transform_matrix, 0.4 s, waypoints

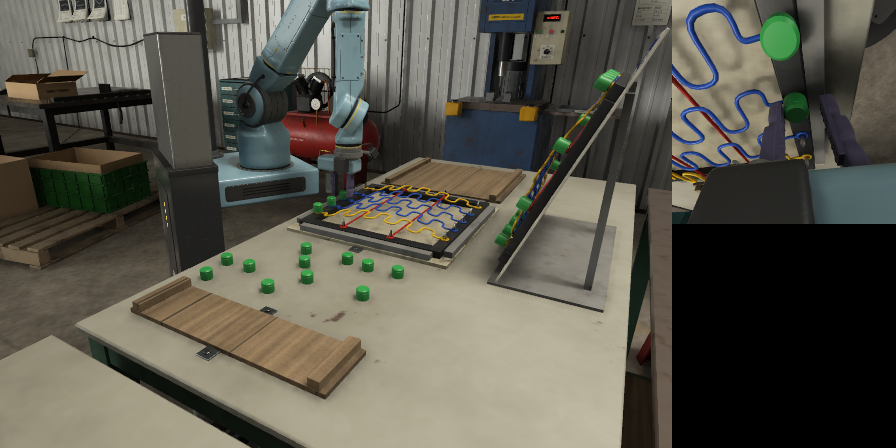R 170 -297 38, 0 0 -100, -51 86 0, 32. Base. Camera -365 -1263 375, 43 83 -36, 89 -46 0
matrix: -0.861 -0.509 -0.003 0.170 -0.509 0.861 -0.002 -0.297 0.004 0.000 -1.000 0.038; gripper: 0.032
base: 0.000 0.000 0.000

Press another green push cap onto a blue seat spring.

matrix: -0.861 -0.508 -0.002 0.169 -0.508 0.861 -0.003 -0.299 0.003 -0.001 -1.000 0.050
